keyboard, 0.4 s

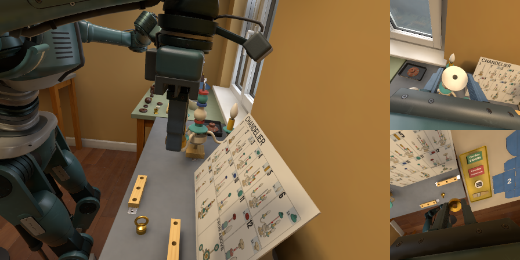R -10 138 270, -1 100 0, -6 0 -100, 29. L 9 113 781, 83 56 2, 2 1 -100, 55. Base. Camera 483, 5 42 91, 99 -12 0

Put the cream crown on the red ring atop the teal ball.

R> x29 L> d42 f7 w10 x10
